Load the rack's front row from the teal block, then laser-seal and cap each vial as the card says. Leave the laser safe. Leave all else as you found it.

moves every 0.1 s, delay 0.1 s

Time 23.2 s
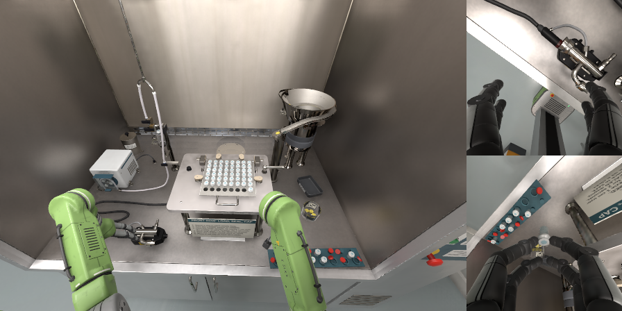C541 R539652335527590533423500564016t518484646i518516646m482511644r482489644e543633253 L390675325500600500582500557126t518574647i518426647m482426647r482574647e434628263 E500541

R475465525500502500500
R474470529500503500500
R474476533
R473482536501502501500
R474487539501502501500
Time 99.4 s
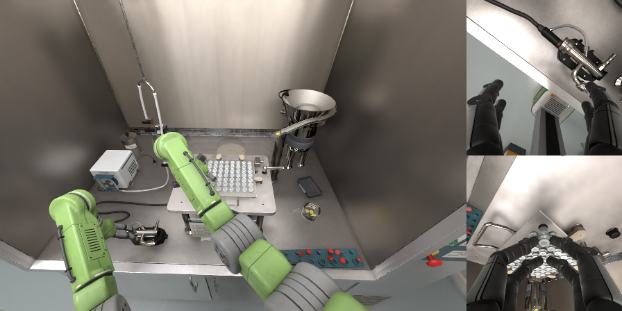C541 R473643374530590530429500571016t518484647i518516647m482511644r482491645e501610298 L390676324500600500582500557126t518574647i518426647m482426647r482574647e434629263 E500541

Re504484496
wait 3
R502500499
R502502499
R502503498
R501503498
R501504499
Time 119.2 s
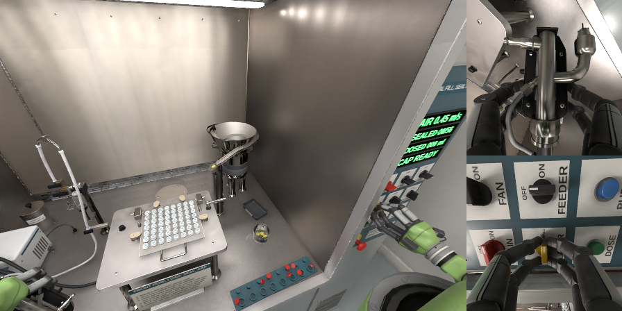C531 R620621361467500595500600500003t519491646i518510646m482510645r482490645e572639272 L370639308474585546449528419061t519540646i518463646m482463646r482540646e430633238 E479531

L521466510506511515500
Ri500488495m500491496r500508497 L525467514506510516500
Rt499507497i500489495m500492496r500507497 L530471519506510516500
Rt499506497m500493497 L534474524506511515500
Ri500490495r500506497 L538479527506510514500
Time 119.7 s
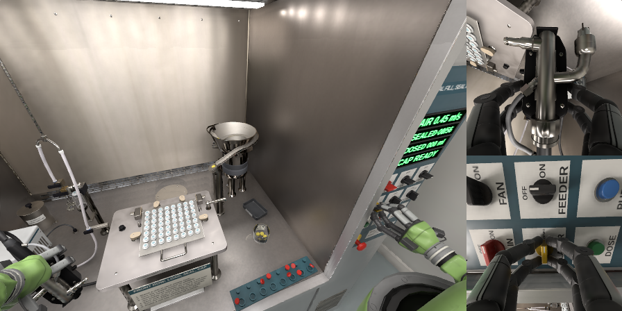C531 R620621361468500595500600500003t519491646i518510646m482510645r482490645e571639272 L384623319462571559428518433061t519540646i518463646m482463646r482540646e436636239 E479531

L541484530505509512500
Rt500507497i500489495m500492497r500507497 L543490532504508511500
Rt500508497i500488495m500491496r500508497 L543493533505507510500
Ri500487495m500490496 L543494533505507509500
Rt500509496i500485494m500488495r500511496 L542494533504507509500
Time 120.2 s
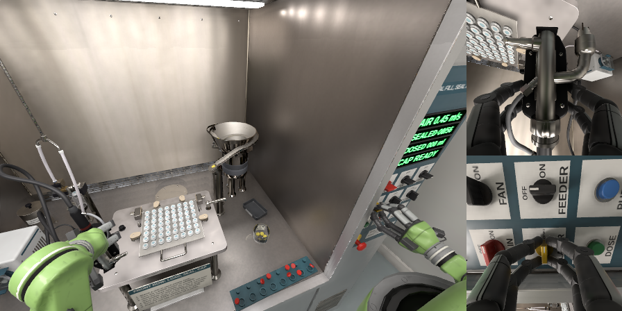C531 R620621361468500595500600500003t519491646i518510646m482510645r482490645e571639271 L406619337458559570417508444061t519540646i518463646m482463646r482540646e443640244 E479531

Rt500510495i500483492m500486494r500513494 L542494533504507510500
Rt499511494m500485493 L540494530504507509500
Rt499510495m500486494e500499500 L525496517503505506500e507505509
Ri500484492m500487494e498491499 L508498504e502506503
Rt500511495i500483492m500486494r500514494 Le500503499
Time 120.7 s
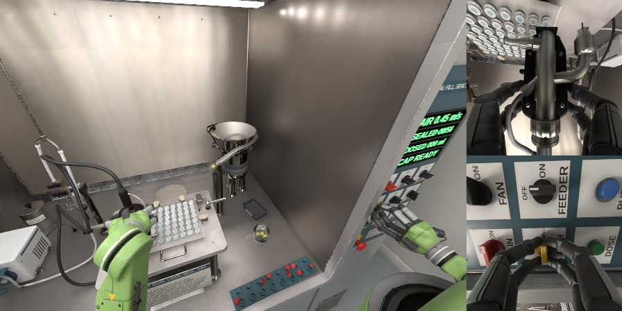C531 R620622361467500595500600500003t518491646i518509646m482510645r482490645e571637271 L422618350458551575413500451061t519540646i518463646m482463646r482540646e447642250 E479531

Ri500482491m500485493r500514493
Rt500508497i500488494m501490496r501509496
hold
Rt499509496i501486493m501489495r501511495
Rt499510495i501484492m501487494r501512494
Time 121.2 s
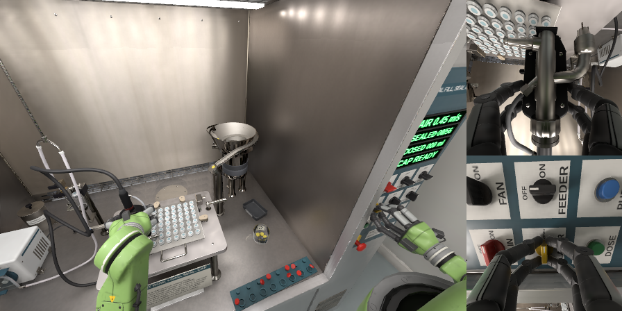C531 R620622361467500595500600500003t519491646i518510646m482510645r482490645e571637271 L422619350458551575413501451061t519540646i518463646m482463646r482540646e447642249 E479531

Rt499511495i501483492m501486494r501513494
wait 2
Rm501487494r501513494
L501500498
L499506500
L499509501
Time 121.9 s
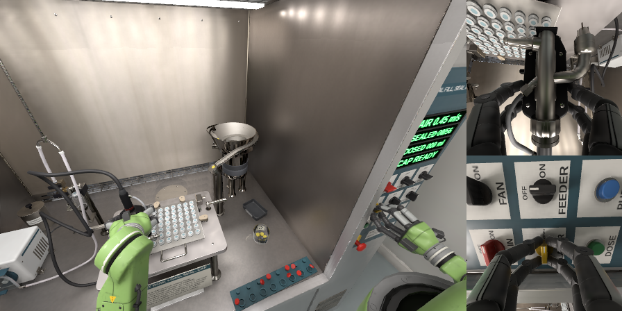C531 R620622361467500595500600500002t519491646i518509646m482510645r482490645e571637271 L421621351458551575413501451061t519540646i518463646m482463646r482540646e447643249 E479531

L500506500
Rt500510495i501484492m501487494r501512494 L501501498
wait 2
Ri501483492m501486493r501513494
hold
Rt499511495m501485493r501514494
Ri501482491r501514493
Ri501482491r501514493
Rm501485493r501514494 L500497497
Ri501482492m501485493r501514494
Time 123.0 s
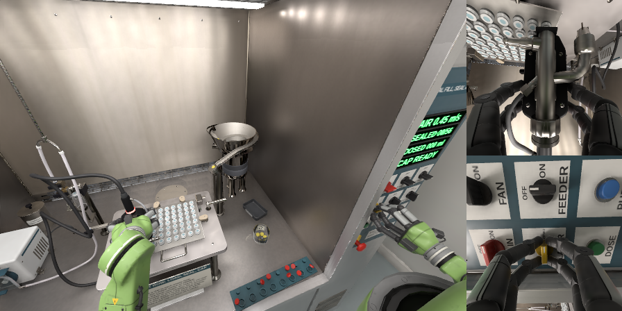C531 R620622361467500595500600500002t519491646i518509646m482510645r482490645e571637271 L421623351458551575413501451061t519540646i518463646m482463646r482540646e447644247 E479531

Ri501483492m501485493r501514494
hold
hold
Ri501483492m501486494r501513494
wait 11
Rt499510495i501484492m501487494r501513494 L506496499
L517496503
